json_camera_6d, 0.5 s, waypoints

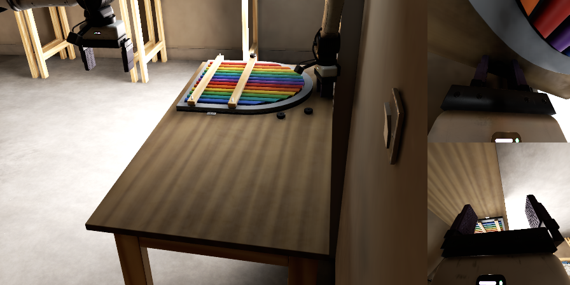R -259 -193 1094, 6 86 50, -97 -7 23, 94. L 389 -182 1561, 5 86 50, -7 -50 87, 37. Base. Camera 669, -6 -86 -50
{"right": {"position": [-0.259, -0.193, 1.094], "rotation": [-0.239, 0.502, -0.831, -0.969, -0.075, 0.234], "gripper": 0.094}, "left": {"position": [0.389, -0.182, 1.561], "rotation": [-0.996, 0.084, -0.036, -0.073, -0.496, 0.865], "gripper": 0.037}, "base": [0.000, 0.000, 0.000]}

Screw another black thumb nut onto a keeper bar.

{"right": {"position": [-0.258, -0.193, 1.094], "rotation": [-0.239, 0.502, -0.831, -0.969, -0.074, 0.234], "gripper": 0.094}, "left": {"position": [0.390, -0.181, 1.562], "rotation": [-0.996, 0.086, -0.035, -0.073, -0.497, 0.865], "gripper": 0.000}, "base": [0.000, 0.000, 0.000]}
